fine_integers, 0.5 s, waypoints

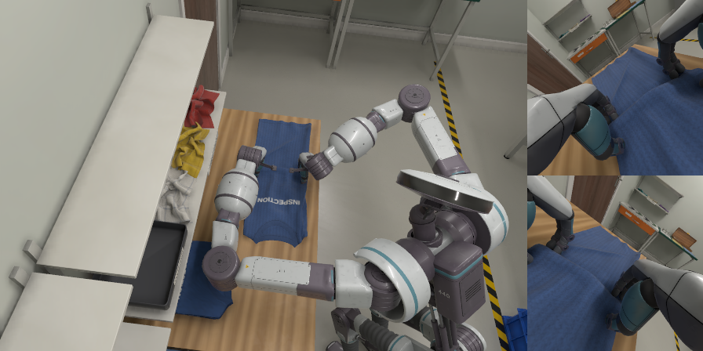R 675 -3 803, 1 1 -100, 81 -58 0, 41, tips 21 29 152, 30 90 154, 6 91 153. L 806 147 803, 0 0 -100, -70 71 0, 40, tips 22 -30 152, 30 -90 154, 6 -91 154. Base. Camera -4 791 2194, 45 -38 -81, -57 -82 7
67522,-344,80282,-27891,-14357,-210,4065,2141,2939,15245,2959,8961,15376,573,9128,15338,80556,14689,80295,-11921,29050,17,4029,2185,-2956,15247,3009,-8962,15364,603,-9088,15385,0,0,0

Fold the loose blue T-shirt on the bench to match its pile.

67563,-385,79881,-27919,-14371,-202,2019,2233,4149,15102,2958,8011,15261,580,8334,15373,80619,14679,80035,-11922,29064,36,2102,2262,-4078,15082,3008,-8018,15370,605,-8385,15306,4,9,-2
